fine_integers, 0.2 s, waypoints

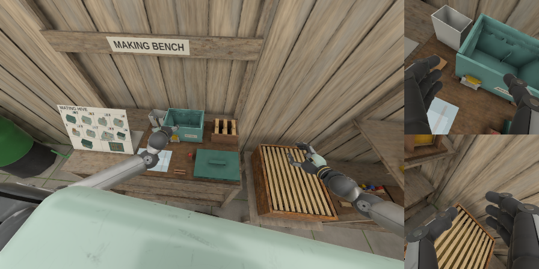R 551 -391 188, 83 30 -46, 55 -57 61, 43, tips 0 -31 145, 23 30 146, 0 30 146, -23 30 146. L 548 307 199, 73 26 -64, 43 -89 13, 98, tips 0 61 146, 23 -55 147, 0 -55 146, -23 -55 147. Base. Head 12 54. Camera 124 13 805, 57 12 -81, 20 -98 0
55097,-39081,18767,21360,13305,14949,4324,0,-3138,14522,2303,2956,14631,0,2956,14631,-2303,2956,14631,54758,30672,19899,-26886,-6978,-13049,9791,0,6075,14555,2303,-5535,14673,0,-5486,14650,-2303,-5535,14673,0,0,0,2022,9461

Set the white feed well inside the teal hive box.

55098,-39054,18765,21360,13309,14944,4394,0,-3209,14506,2303,2989,14624,0,2989,14624,-2303,2989,14624,56949,32682,20100,-26503,-9693,-11351,8256,0,5422,14451,2303,-4430,14674,0,-4381,14651,-2303,-4430,14674,-1,1,0,2022,9461
